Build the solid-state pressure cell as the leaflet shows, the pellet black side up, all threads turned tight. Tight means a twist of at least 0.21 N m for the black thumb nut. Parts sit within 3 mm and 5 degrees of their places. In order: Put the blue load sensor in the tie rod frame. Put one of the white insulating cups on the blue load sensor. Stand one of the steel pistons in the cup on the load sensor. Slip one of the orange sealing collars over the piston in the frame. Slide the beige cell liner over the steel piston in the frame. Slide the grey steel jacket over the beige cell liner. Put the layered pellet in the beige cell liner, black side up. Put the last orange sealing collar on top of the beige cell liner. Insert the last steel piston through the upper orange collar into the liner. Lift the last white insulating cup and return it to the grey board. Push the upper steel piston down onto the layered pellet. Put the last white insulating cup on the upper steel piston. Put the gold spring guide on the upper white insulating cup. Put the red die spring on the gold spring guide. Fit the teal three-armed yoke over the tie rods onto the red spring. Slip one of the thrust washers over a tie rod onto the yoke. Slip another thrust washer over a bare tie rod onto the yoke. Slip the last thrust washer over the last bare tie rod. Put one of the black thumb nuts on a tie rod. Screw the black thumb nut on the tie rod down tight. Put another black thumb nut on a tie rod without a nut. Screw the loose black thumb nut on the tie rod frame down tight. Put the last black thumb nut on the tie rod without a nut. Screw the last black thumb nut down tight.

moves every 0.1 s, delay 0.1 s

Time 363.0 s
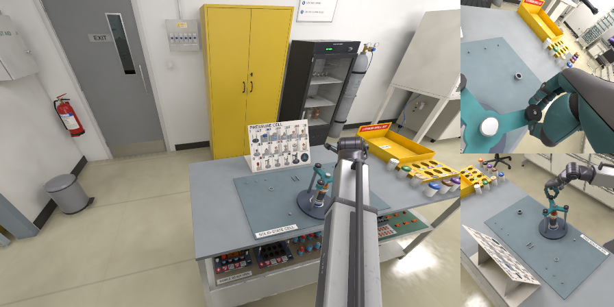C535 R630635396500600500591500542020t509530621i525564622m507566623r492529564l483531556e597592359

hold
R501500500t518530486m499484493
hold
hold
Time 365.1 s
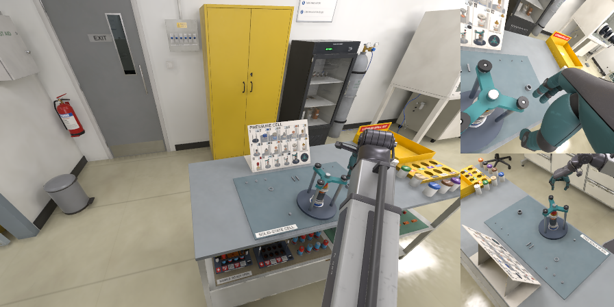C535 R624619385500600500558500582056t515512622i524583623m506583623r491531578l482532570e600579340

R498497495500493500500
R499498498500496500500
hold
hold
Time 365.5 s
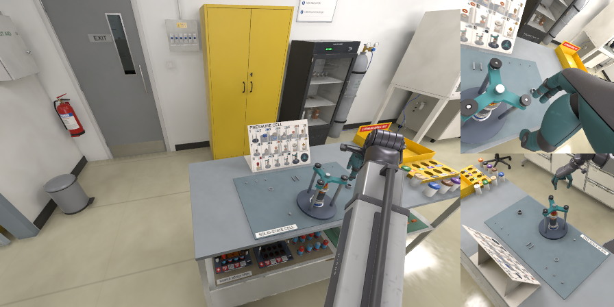C535 R623618383500600500550500587055t515512622i524582623m506583623r491531578l482532570e601578338

hold
hold
hold
hold
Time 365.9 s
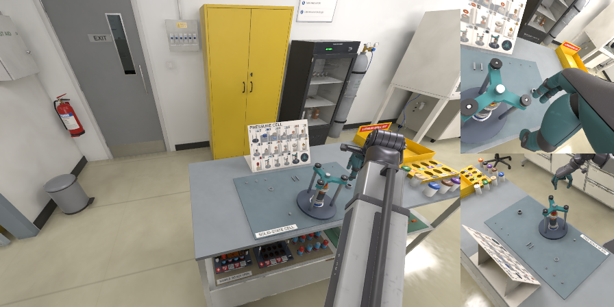C535 R623618383500600500550500587055t515512622i524582623m506583623r491531578l482532570e601578338

hold
hold
hold
hold
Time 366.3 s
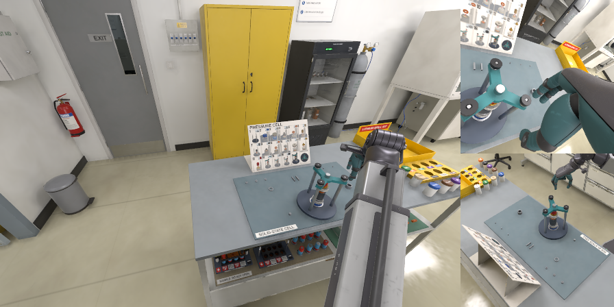C535 R623618383500600500550500587055t515512622i524582623m506583623r491531578l482532570e601578338

done
